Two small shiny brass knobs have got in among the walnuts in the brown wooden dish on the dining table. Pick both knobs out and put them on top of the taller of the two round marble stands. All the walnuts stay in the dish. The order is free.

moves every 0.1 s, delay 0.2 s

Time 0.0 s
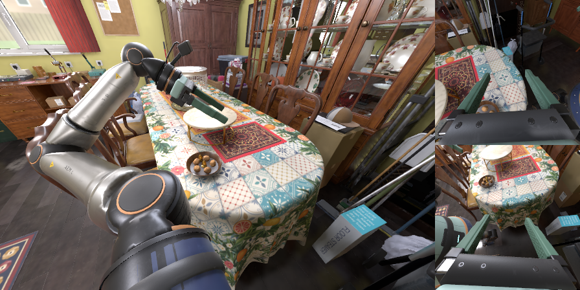C536 R586538259470564570595521522080e602552169 L506537346582557503506497400080e410549313

hold
L497506504499497502500
L492516509497492504500
L488525513496488506500
L486529516496485507500
L485531517495484508500
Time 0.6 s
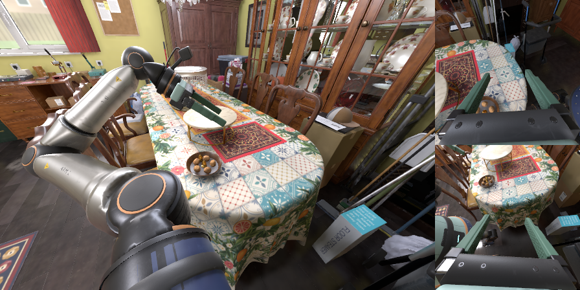C536 R586538259470564570595521521080e602552169 L503543349579561510517494402080e408548309

L485531517495485508460e495494487
L485532517495485508460e497498492
L485531516495484508460e498495493
L486531516495484509467
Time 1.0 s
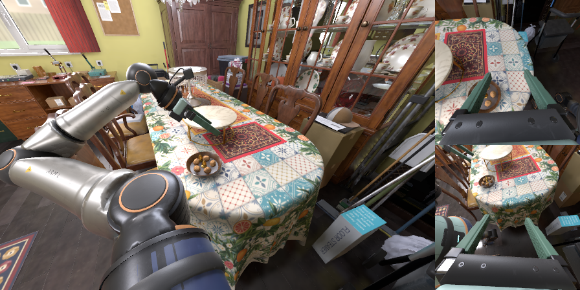C536 R586538259470564570595521522080e602552168 L496557357567571522540490409065e406546303

L487532516495484509500
L487532516495485508500
L487532515496485508500
L488532514496485508500
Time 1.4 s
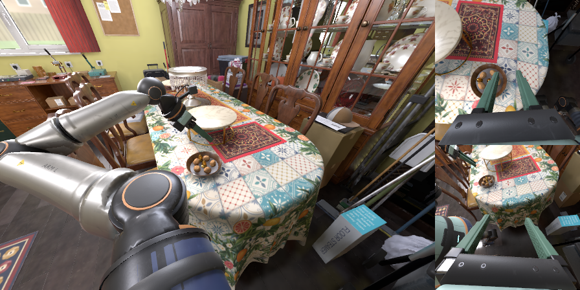C536 R586538259470564570595521521080e602552169 L490571364551581530562490422032e406540301

L489533515495484508500e506486512
L490532515495484508500e508488517
L491532514495484508500e511488521
L493533513495484508500e512491524
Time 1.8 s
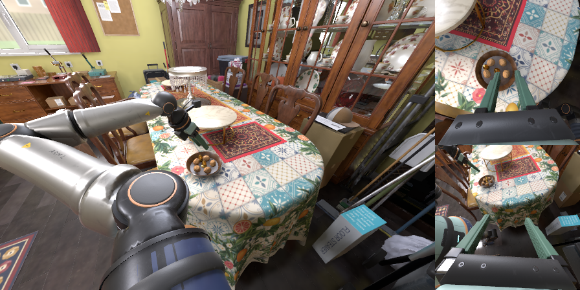C536 R586538259470565570595521521080e602552168 L486586370533588534579493439032e408533306

L494534513496485508500e515495527
L496530511496486508500e515498527
L497525509496488506500
L499516505498493504500
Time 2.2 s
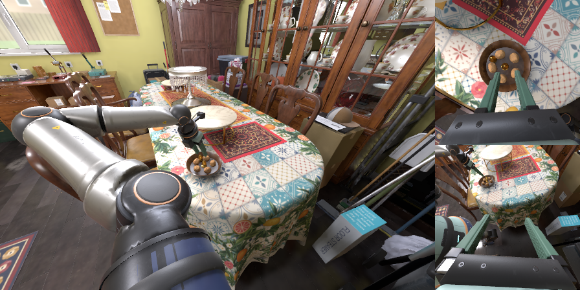C536 R586538259470564570595521521080e602552168 L483600376515593533591500459032e415531318

hold
L500500500500499500500
hold
L500500500500500500500
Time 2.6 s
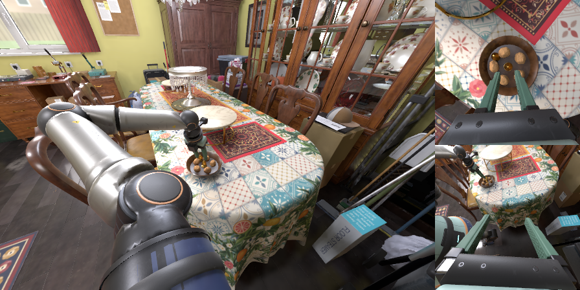C536 R586538259470564570595521521080e602552169 L483604377509594532594502465032e417531322

L501507503500502500500
L503518507500504500500
L503525509500505501500
L502526507500504501500
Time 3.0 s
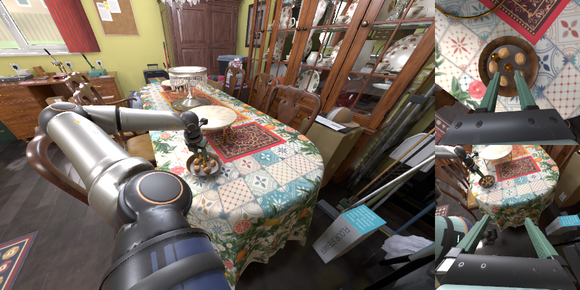C536 R586538259470564570595521521080e602552169 L483608379510594531593502463032e418532323

L501522505501502500500
L501518504
L501513503
L501509501
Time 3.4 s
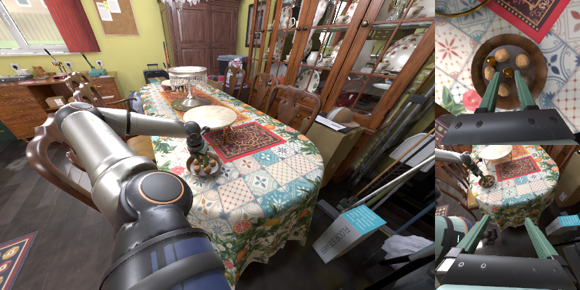C536 R586538259470564570595521521080e602552168 L484618381511594531591503459032e421533327

L500504501
hold
hold
L500500499500500500497
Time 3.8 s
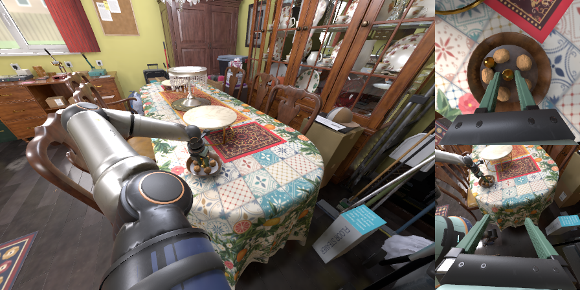C536 R586538259470564570595521521080e602552168 L484620382511594532591503459032e422534328

hold
L500500500500500500497
hold
L500500500500500500497
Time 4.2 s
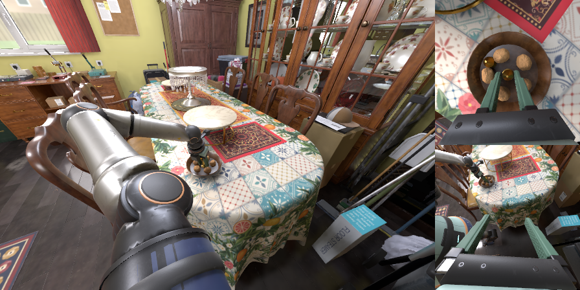C536 R586538259470564570595521521080e602552169 L484620381511594532591503459026e422534328

hold
hold
L500500500500500500497
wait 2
L500491500
L500481500
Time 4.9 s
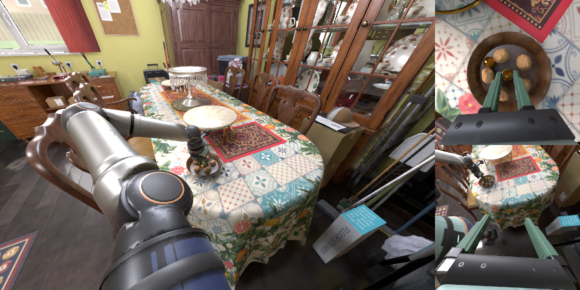C536 R586538259470564570595521521080e602552169 L484620381511594532591503459024e422534328

L500468502e494499492
L500460505500498500500e493500492
L499454514501495499500e497500496
L498454523502493499500e501501502
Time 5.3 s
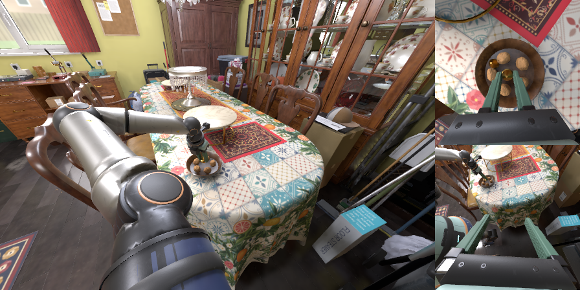C536 R586538259470565570595521521080e602552168 L484607383511594532592503460024e419533325

L498457532503492499500
L498462539503492499500
L497468545503492499500
L497473549504492499500
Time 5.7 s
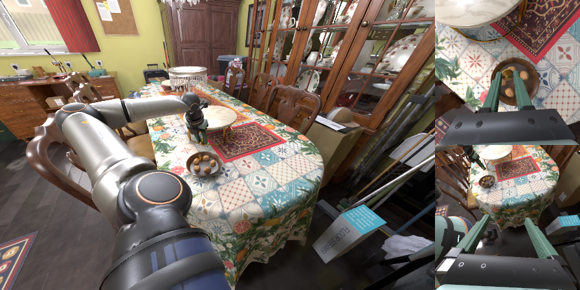C536 R586538259470564570595521522080e602552169 L483589396509593536596503471024e422534329

L497479551504492499500
L496483554504492499500
L496488556504492499500
L496493556504492499500
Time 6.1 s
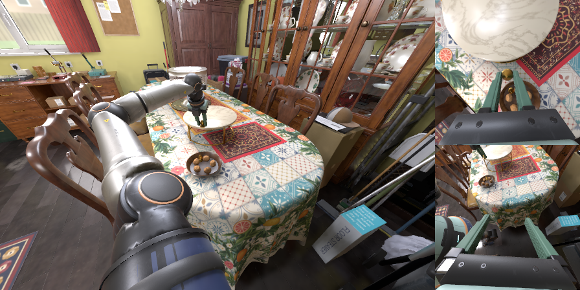C536 R586538259470564570595521521080e602552168 L482579418506591541598502483024e433538339

L496499552504493499500
L496503548504493499500
L496505538503494500500
L498505528503496500500
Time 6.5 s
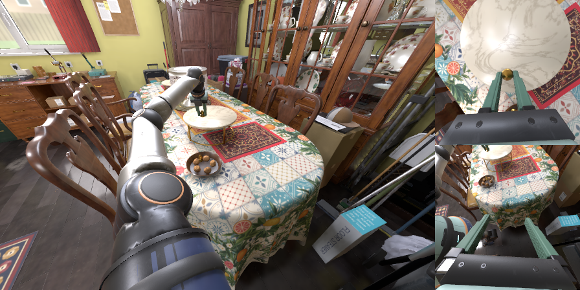C536 R586538259470565570595521521080e602552168 L480578440503589545600499494024e453547350

L499502516
L499499506502499501500
L499498502
hold
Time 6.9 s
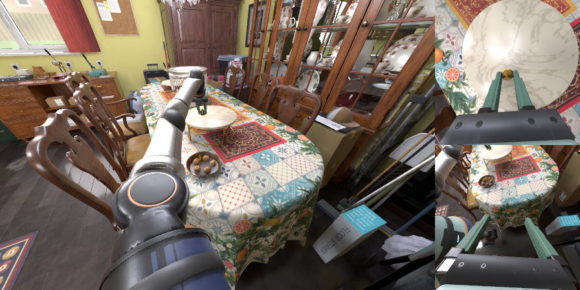C536 R586538259470565570595521521080e602552168 L480580447502589546600499497024e464547353

L500500501
L500507501
L500514500
L500516500
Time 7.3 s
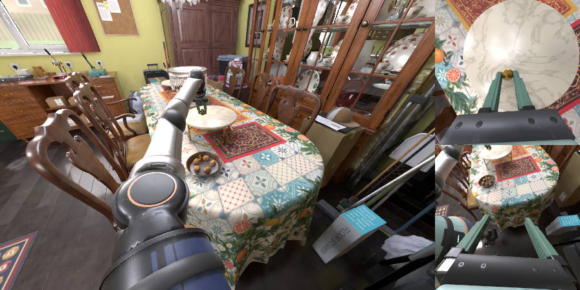C536 R586538259470564570595521521080e602552169 L480581448501588547600500497024e463548353

L499513500
L499509500
L500506500500500500513
hold
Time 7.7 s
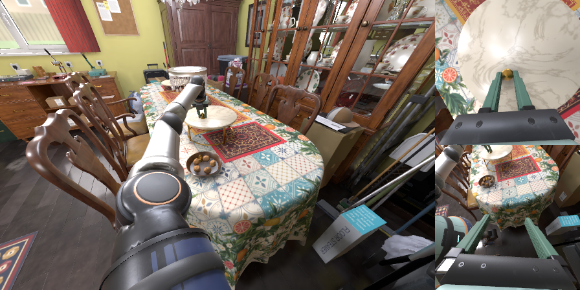C536 R586538259470564570595521522080e602552168 L480587448501588547600500498024e461550352

hold
hold
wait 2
L500490497
L500481492500501500500
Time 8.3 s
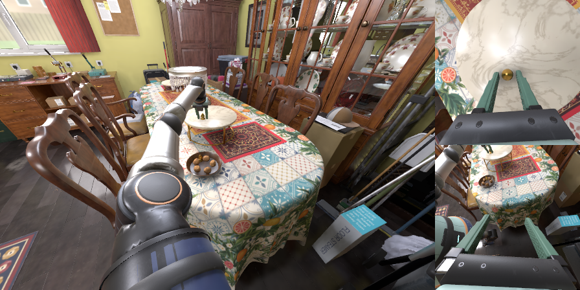C536 R586538259470564570595521521080e602552169 L480588448501588547600500498037e460550352

L498479481500507501500
L496483470500513502500
L496489462499517503500e447475478
L496496457498519503497e452473474
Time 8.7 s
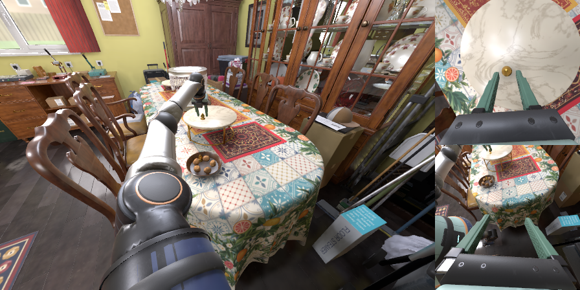C536 R586538259470564570595521521080e602552168 L479581442504588547600501491037e448546348

L495503456497519502500
L494507456497519502497
L494509458497518502500
L494512458497518502500
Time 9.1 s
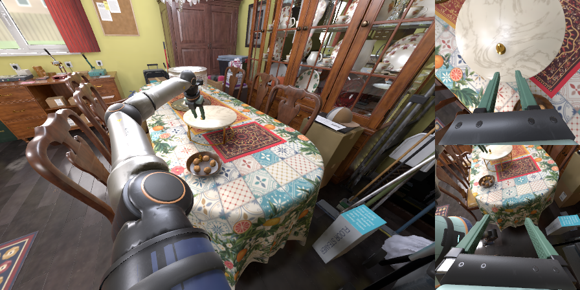C536 R586538259470564570595521522080e602552169 L477579424512589543593505464031e430535336

L495515459497519502500
L495517460498519502500
L495520462498519502500
L496524464498518502497
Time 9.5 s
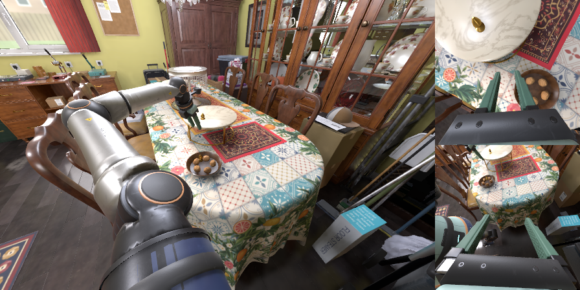C536 R586538259470564570595521522080e602552169 L475585406519591536579507440031e419531324

L498528469498518503500
L500530475498517503500
L502529485498514502500
L503523494498511501500e501509505
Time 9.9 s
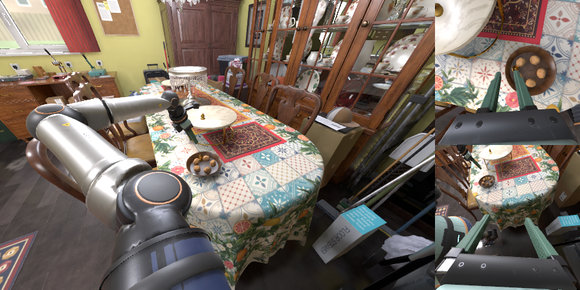C536 R586538259470564570595521522080e602552169 L473596391525593528559508420028e414532317

L502514498499506501500
hold
hold
hold
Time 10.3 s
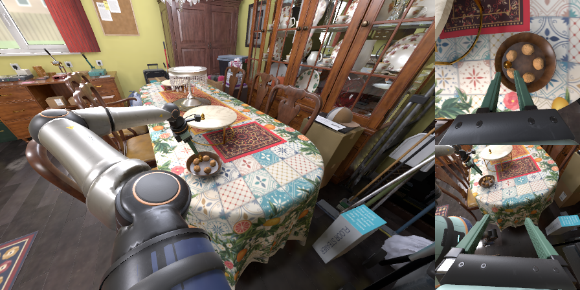C536 R586538259470565570595521521080e602552168 L474604388526594523548508413028e414534318

L505511505500503500500
L510522509500505500500
L511527509500505500500
L507526506500503500500
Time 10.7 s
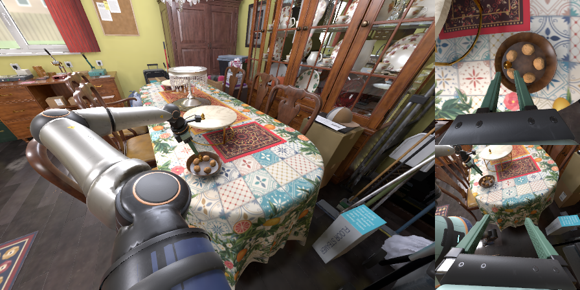C536 R586538259470564570595521521080e602552169 L476607390527594522546508411028e416535322

L504522503
L503518502
L502512502
L501507501
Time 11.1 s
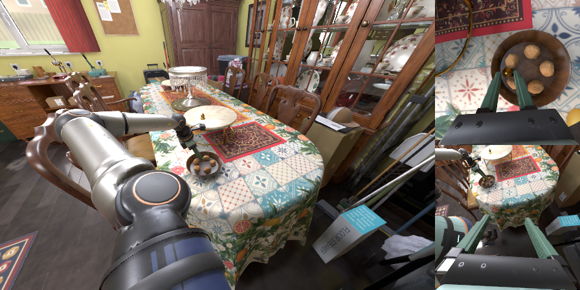C536 R586538259470564570595521521080e602552168 L479618392528594521542508410028e420537326

L499505501
hold
hold
L499502500500501500497
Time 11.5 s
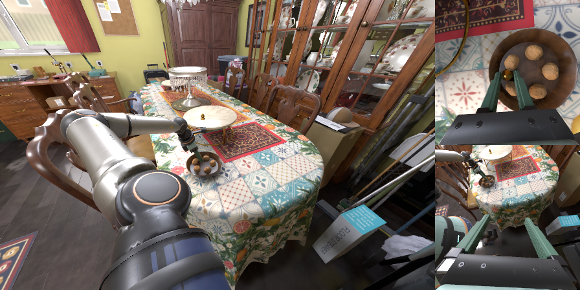C536 R586538259470564570595521522080e602552169 L479620392528594521542508410028e420537327

hold
L499502500499500500497
hold
hold
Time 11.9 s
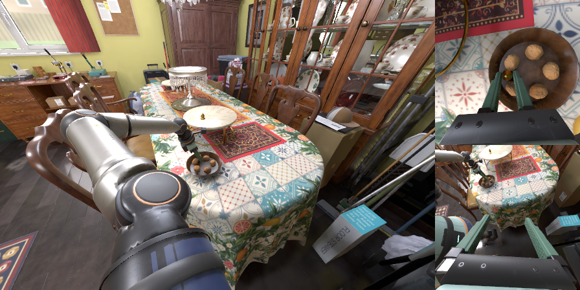C536 R586538259470564570595521521080e602552169 L479620392529593521541508409025e420537327

hold
L499494500
L499484500e496500495
L500472501500498500500e495500494
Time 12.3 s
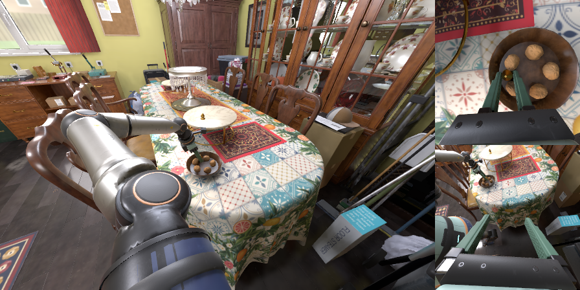C536 R586538259470565570595521521080e602552168 L479619392528594521542507409024e420537327

L501463503501495500500
L502460507501490499500
L503459512501486497500
L506459518502483497500
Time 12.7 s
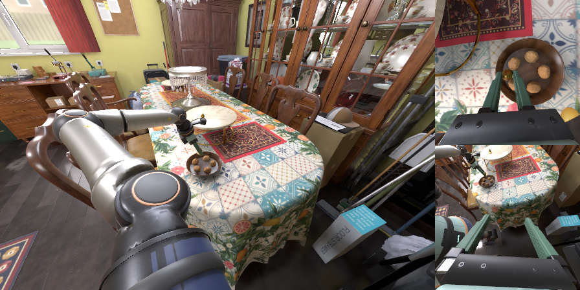C536 R586538259470564570595521522080e602552169 L479605394527593524549508413024e418536324

L508463523502483497500
L510466529502483497500e514503517
L510470533502483497500e518506521
L512475536502483497500e522509524
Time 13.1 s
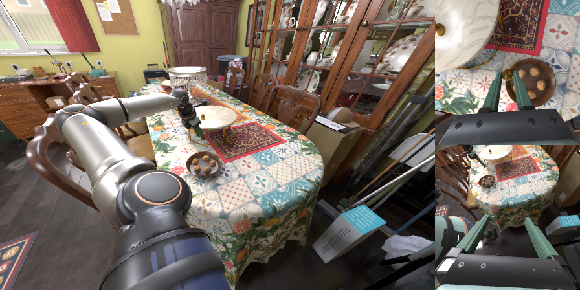C536 R586538259470564570595521521080e602552169 L483588404524591533570507429024e422535329

L512479538502483497500
L513483541502483497500
L513488542502483497500
L514492543503482497500
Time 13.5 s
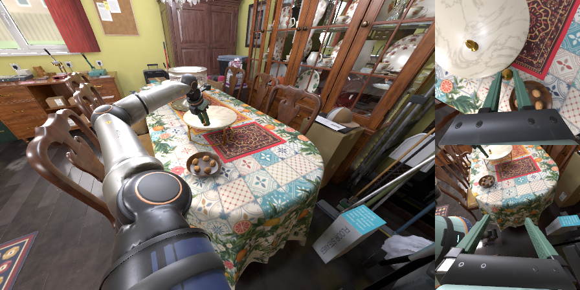C536 R586538259470564570595521521080e602552168 L488579420519590540586505449024e434539340

L513497543503482497500
L513502542503483497500
L512505538502485498500
L510506531502488499500
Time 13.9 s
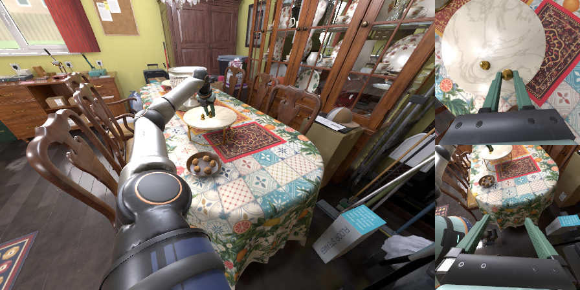C536 R586538259470565570595521521080e602552168 L494578438512588546597501474024e454547350

L508505523502491499500
L503502513502495500500
hold
L499498502
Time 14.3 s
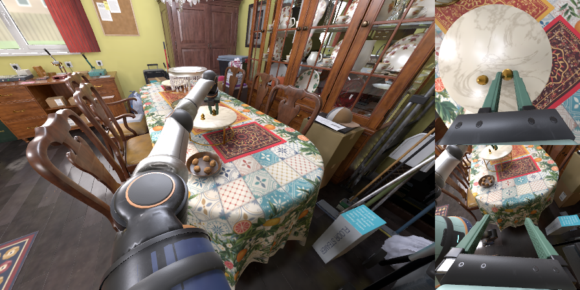C536 R586538259470565570595521521080e602552168 L497580448507587548599499488024e471547354

hold
L500499501501500500500
hold
hold
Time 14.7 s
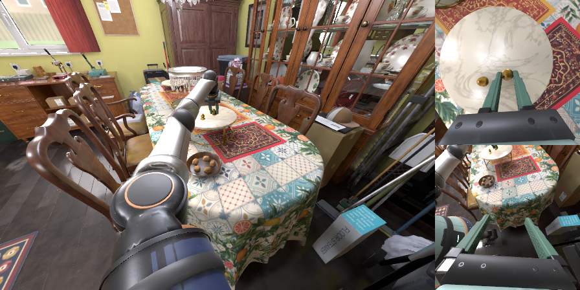C536 R586538259470564570595521521080e602552168 L497580448506587549599500488024e471547354

L500507500
L500514500
L500515500
L500512500
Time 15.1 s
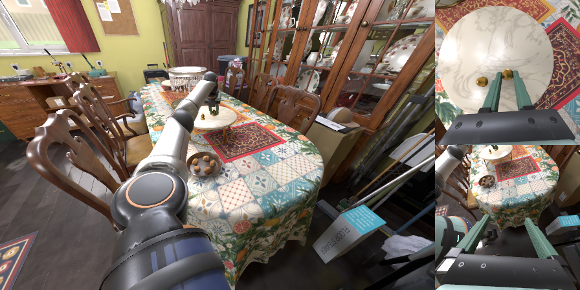C536 R586538259470564570595521522080e602552168 L497583448506587550599500488024e470548353

L500508500
L500505500500500500513
hold
hold
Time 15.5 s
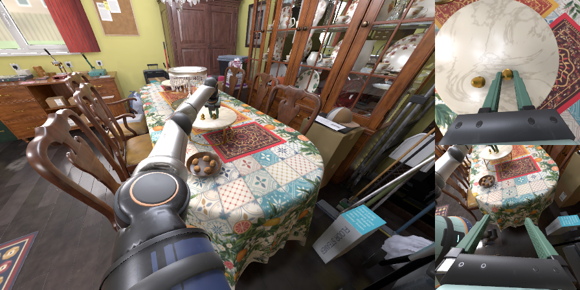C536 R586538259470564570595521522080e602552168 L497587448506587550599500488030e468550353

hold
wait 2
L500491497
L499480494
L498469488
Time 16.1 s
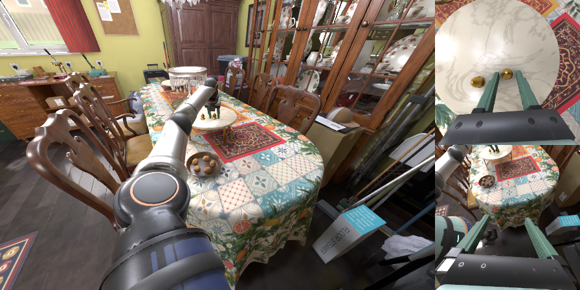C536 R586538259470564570595521521080e602552168 L497587448506587549599500488037e468550353

L498464481500500500540
L497464471500500500540
L496468463500500500539
L495474460
